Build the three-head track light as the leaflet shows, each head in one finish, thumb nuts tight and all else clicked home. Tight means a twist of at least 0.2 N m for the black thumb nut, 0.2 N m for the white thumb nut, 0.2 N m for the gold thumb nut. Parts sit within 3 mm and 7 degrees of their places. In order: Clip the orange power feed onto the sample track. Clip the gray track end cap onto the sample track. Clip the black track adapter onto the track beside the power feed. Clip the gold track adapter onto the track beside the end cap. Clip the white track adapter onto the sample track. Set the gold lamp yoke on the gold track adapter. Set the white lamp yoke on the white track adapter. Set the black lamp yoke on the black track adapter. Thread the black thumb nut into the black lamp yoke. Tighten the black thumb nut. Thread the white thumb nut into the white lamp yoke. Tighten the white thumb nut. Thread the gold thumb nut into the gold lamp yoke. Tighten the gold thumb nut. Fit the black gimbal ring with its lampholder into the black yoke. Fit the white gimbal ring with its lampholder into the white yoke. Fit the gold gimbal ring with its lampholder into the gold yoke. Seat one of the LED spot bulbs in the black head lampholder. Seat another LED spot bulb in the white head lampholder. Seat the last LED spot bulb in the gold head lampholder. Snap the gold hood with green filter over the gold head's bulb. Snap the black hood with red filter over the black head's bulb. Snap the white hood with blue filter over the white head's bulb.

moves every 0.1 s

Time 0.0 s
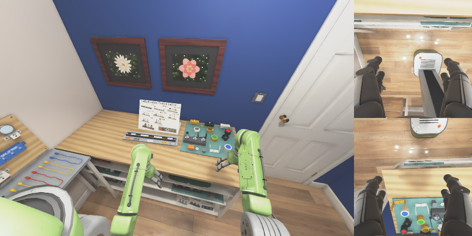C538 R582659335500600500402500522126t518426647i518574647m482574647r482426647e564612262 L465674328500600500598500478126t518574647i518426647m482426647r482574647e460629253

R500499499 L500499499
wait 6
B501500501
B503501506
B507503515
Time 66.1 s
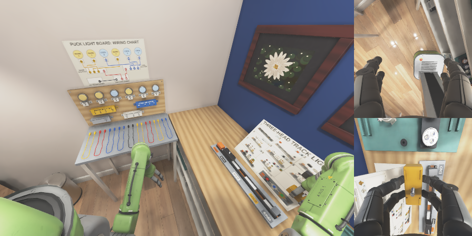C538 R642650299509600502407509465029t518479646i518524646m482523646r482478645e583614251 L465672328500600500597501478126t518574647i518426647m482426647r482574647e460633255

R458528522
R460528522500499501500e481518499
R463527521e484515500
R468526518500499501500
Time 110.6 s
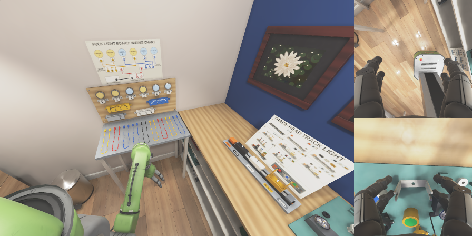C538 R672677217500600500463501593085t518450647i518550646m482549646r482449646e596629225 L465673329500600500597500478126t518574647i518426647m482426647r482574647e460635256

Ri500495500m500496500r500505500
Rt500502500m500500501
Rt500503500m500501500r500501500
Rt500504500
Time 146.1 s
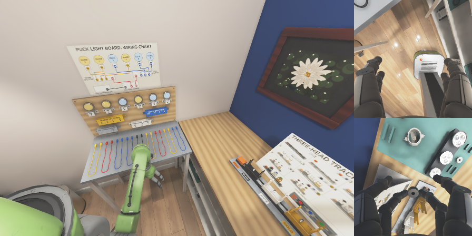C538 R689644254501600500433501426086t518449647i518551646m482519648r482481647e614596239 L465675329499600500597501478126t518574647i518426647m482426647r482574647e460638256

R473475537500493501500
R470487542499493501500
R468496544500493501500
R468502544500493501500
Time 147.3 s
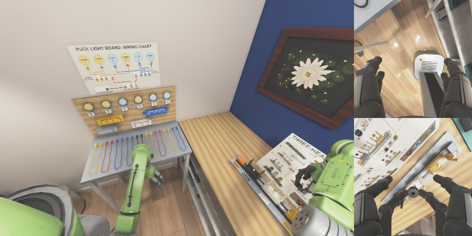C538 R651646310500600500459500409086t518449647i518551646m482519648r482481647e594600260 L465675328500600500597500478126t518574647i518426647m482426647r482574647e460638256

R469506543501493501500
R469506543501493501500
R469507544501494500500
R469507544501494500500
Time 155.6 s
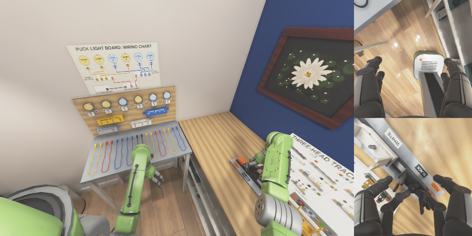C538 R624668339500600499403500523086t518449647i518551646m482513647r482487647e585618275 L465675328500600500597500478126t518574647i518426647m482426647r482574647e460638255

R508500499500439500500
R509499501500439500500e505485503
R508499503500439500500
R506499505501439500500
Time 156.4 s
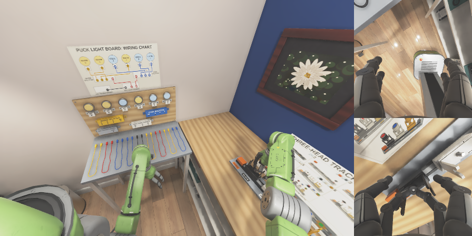C538 R630670342501600500470500405086t518449647i518551646m482513646r482487647e588611278 L466676328500600500597500478126t518574647i518426647m482426647r482574647e460638255

R496507493500544500500m500499501r500501500
R494507492500559500500m500499502
R492507493499563500500r500502499
R491507495499563500500
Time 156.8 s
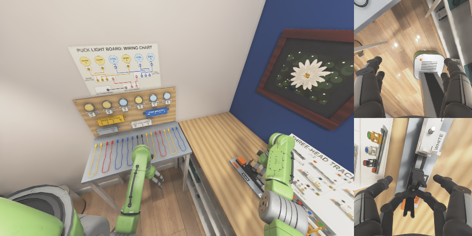C538 R628670340500600500414500449086t518449647i518551646m482513646r482486647e587616276 L466676329500600500597500478126t518574647i518426647m482426647r482574647e461639256

R490507497499563500500m500498502r500503498
R490507499499563500500r500504498
R491506500499560500500m500500503r500506498
R494502501499544500500
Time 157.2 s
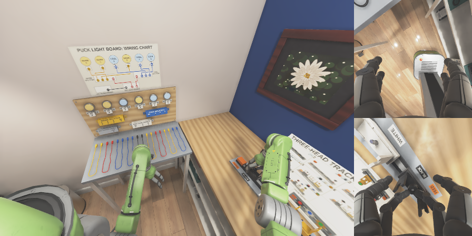C538 R624670340500600501406500533086t518449647i518551646m482511647r482485647e585621275 L466676329500600500597500478126t518574647i518426647m482426647r482574647e461639256

R497498500499521500500
R502498498499487500500m500504499r500499501
R506499496499458500500m500508499
R508499496499443500500m500508499r500497501
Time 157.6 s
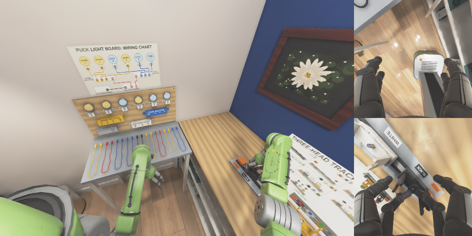C538 R624669339500600500403500523086t518449647i518551646m482513647r482488646e584620274 L465676328500600500597500478126t518574647i518426647m482426647r482574647e460638255

R508498498500439500500m500503499
R508498501500439500500m500498500
R508499503500439500500m500496500
R506499506500439500500
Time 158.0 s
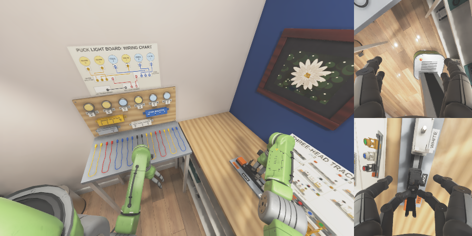C538 R628669340500600499421499439086t518449647i518551646m482515647r482487647e587615276 L465676328500600500597500478126t518574647i518426647m482426647r482574647e460638255

R505499507501442500500
R502504505501458500500m500499500
R500508501501480499500
R498507496500514499500
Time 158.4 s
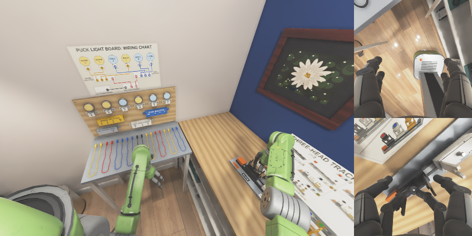C538 R630670342500600500470500405086t518449647i518551646m482513646r482487647e588612278 L466676328500600500597500478126t518574647i518426647m482426647r482574647e460638255

R496507492500544500500m500499501
R494506492500559500500m500500503
R492506493499562500500r500502500
R491506495499563500500r500503500
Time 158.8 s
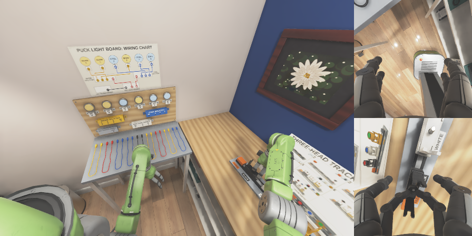C538 R628670340500600500414500449086t518449647i518551646m482512646r482486647e587617276 L466676329500600500597500478126t518574647i518426647m482426647r482574647e460639256

R490507496499563500500m500502503r500502500
R490507499499563500500m500503503r500503499
R491506501499560500500m500505502r500504498
R493502501499544500500m500507502r500505497
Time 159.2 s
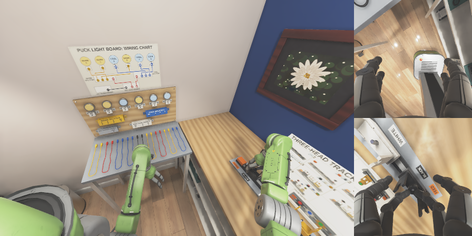C538 R624670340500600500406500533086t518449647i518551646m482511647r482486648e585621276 L466676329500600500597500478126t518574647i518426647m482426647r482574647e461639256

R497498500499522501500m500509502r500506496
R501497499499487501500m500510502r500507496
R505498497500457500500m500509501r500501500
R507498496500442499500m500499499r500497502
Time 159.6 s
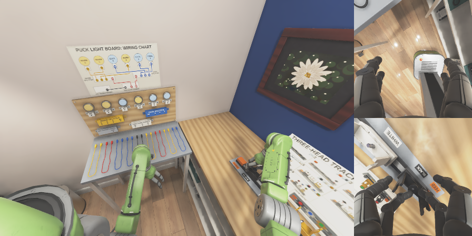C538 R624669339499600500403500523086t518449647i518551646m482520648r482492644e584620274 L465676328500600500597500478126t518574647i518426647m482426647r482574647e460638255

R508498498500439499500m500494498
R508498501500439500500m500493499r500497502
R508499503500439500500r500498501
R507499506500439500500
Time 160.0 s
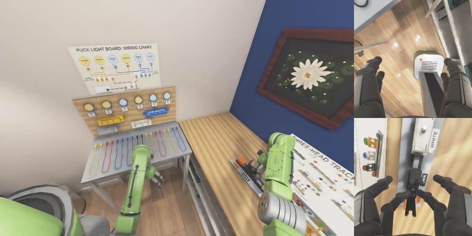C538 R628669340500600499421500439086t518449647i518551646m482514647r482488647e587616276 L465676328500600500597500478126t518574647i518426647m482426647r482574647e460638255

R505501506500442500500
R502504504501458500500
R500508501501480499500
R498507496500515499500
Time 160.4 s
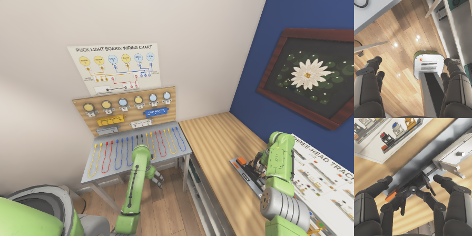C538 R630670342500600500470500405086t518449647i518551646m482513646r482487646e588613278 L466676328500600500597500478126t518574647i518426647m482426647r482574647e460638255

R496507492500544500500
R494507492500559500500
R493507493499563500500r500500501
R491507494499563500500
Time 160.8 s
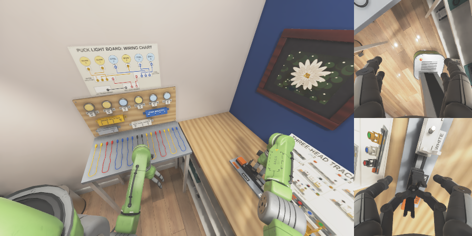C538 R628670340500600500414501449086t518449647i518551646m482513646r482488646e587617276 L466676329500600500597500478126t518574647i518426647m482426647r482574647e460639256

R490507496499563500500m500500502r500499502
R489507498499562501500
R490506500499559501500
R492502501499544501500
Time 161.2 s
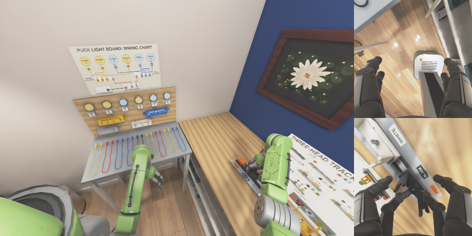C538 R624670340501600501406500533086t518449647i518551646m482512647r482487647e585622275 L466676329500600500597500478126t518574647i518426647m482426647r482574647e461639256

R495498500499526501500m500502499r500500499
R497498500499512501500r500500498
R499498499
hold
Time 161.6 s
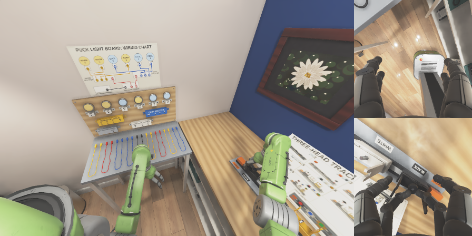C538 R623670340500600499416500554086t518449647i518551646m482514646r482487646e584622275 L465676328500600500597500478126t518574647i518426647m482426647r482574647e460638255

Rm500499500r500500501
Rr500500501
R499499499
R501499499500487500500
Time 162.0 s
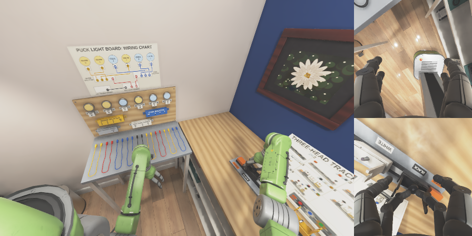C538 R623669340500600499416500554086t518449647i518551646m482513646r482487646e584622275 L465676328500600500597500478126t518574647i518426647m482426647r482574647e460638255

R505500497500463500500
R508500497500446500500
R509499497500440500500
R508498500500439500500
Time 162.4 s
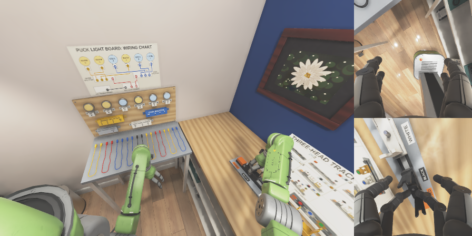C538 R626669339500600499400500490086t518449647i518551646m482513646r482487646e585619275 L465676328500600500597500478126t518574647i518426647m482426647r482574647e460638255

R508499502500439500500
R506499505501439500500
R505499506501439500500
R504501505501449499500
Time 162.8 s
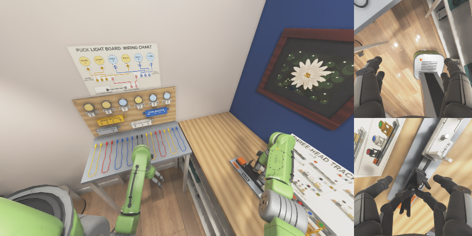C538 R629669341500600499445499416086t518449647i518551646m482513646r482487646e587614277 L465676328500600500597500478126t518574647i518426647m482426647r482574647e460638255

R502506503501467499500
R499508499500497500500
R496507494500531500500m500500501r500499501
R494507492499553500500m500501502r500498502
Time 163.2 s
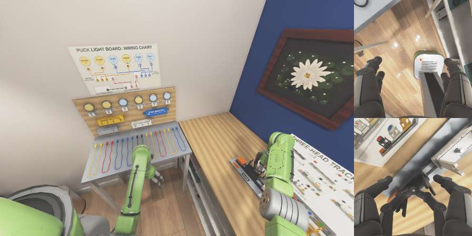C538 R630670342501600500453501412086t518449647i518551646m482513646r482488646e588615277 L466676329500600500597500478126t518574647i518426647m482426647r482574647e460639256

R492507492499561500500m500501503
R491507493499563500500m500502503r500497503
R489507495499563501500m500503503r500496503
R489507498499563501500m500504503r500495502
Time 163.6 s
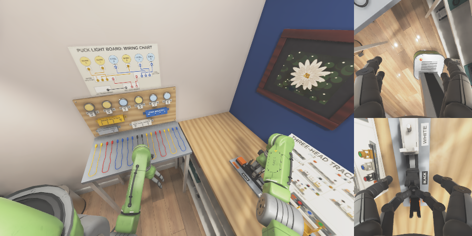C538 R627670340500600501402500480086t518449647i518551646m482511647r482488647e586620276 L466676329500600500597500478126t518574647i518426647m482426647r482574647e461639257

R489508500499563501500
R491505501499552501500
R494500501498534501500
R499498499498505501500
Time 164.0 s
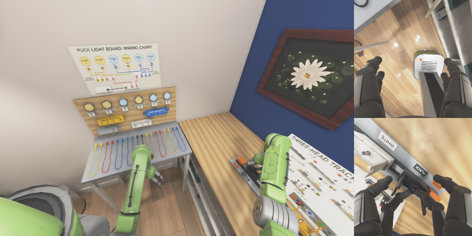C538 R623670340500600500413500549086t518449647i518551646m482511648r482486648e585623275 L466676329500600500597500478126t518574647i518426647m482426647r482574647e460638256

R504498497499471500500m500503498r500501498
R507499496500448500500m500506498r500503498
R508499497500440500500m500506498
R508498500500439500500m500501500e504485502 Le500501501
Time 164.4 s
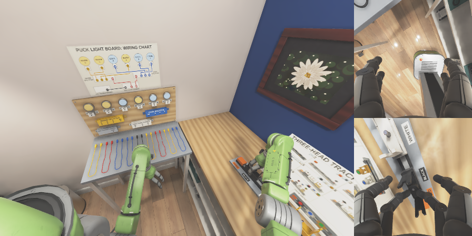C538 R626670339500600499401500490086t518449647i518551646m482516646r482487647e585620275 L465676328500600500597500478126t518574647i518426647m482426647r482574647e460638255

R507498502500439500500m500497500
R506499505500439500500
R506500506500439500500
R504501506501449500500
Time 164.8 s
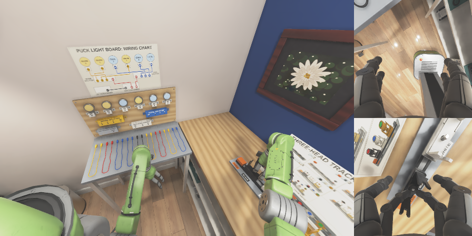C538 R629670341500600499446499416086t518449647i518551646m482514646r482487646e587614277 L465677328500600500597500478126t518574647i518426647m482426647r482574647e460639255

R502506503501468500500
R499508498501497499500
R497506494500531499500m500499501
R495506492500554500500m500499503
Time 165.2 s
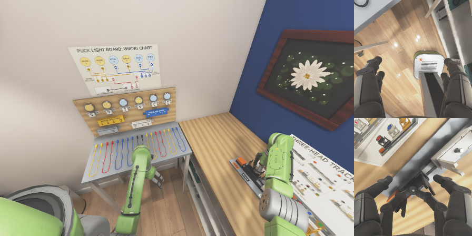C538 R630671342501600500453500412086t518449647i518551646m482513645r482486647e588615277 L466677329500600500597500478126t518574647i518426647m482426647r482574647e461640256

R493506492500562500500m500498502r500502500
R492506494499562500500m500497502r500503500
R491507496499562500500m500498502r500504499
R490507498499563500500m500499502r500505498
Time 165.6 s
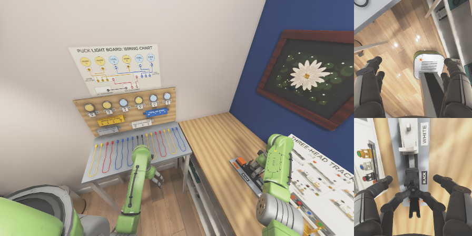C538 R627671340500600500402500479086t518449647i518551646m482512647r482486647e586620276 L466677329500600500597500478126t518574647i518426647m482426647r482574647e461640257

R490507500499563500500m500501502r500506498
R492504501499553501500m500503502r500508497
R495500501499534501500m500505502r500509496
R499497499499505500500m500507501r500510495
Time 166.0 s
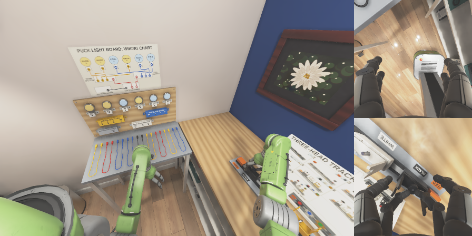C538 R623671340500600500413500549086t518449647i518551646m482511647r482486647e584623275 L466677329500600500597500478126t518574647i518426647m482426647r482574647e460639256

R503497497499471500500
R507498496499448500500m500499498r500495502
R508498498500440500500m500497498
R508498500501439500500m500497499r500494503
